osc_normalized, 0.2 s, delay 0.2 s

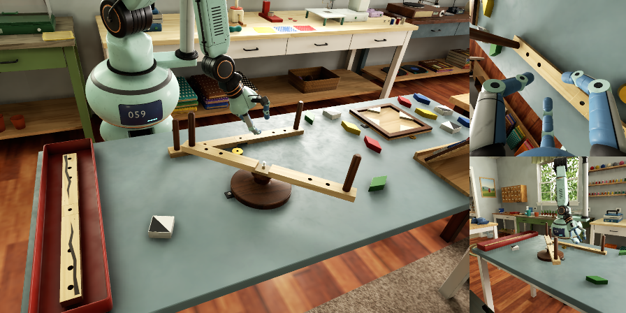R 280 342 847, 0 59 -81, 1 -81 -59, 52, tips 0 -34 146, 30 17 146, -29 17 147. Base. Camera 1099 -121 1371, -74 35 -58, 39 92 6

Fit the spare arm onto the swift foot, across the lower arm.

[0.000, 0.002, -0.092, 0.000, 0.000, -0.007, 0.26, 0.000, 0.000, 0.000, 0.000, 0.000, 0.000, 0.000, 0.000, 0.000, 0.000, 0.000, 0.000]
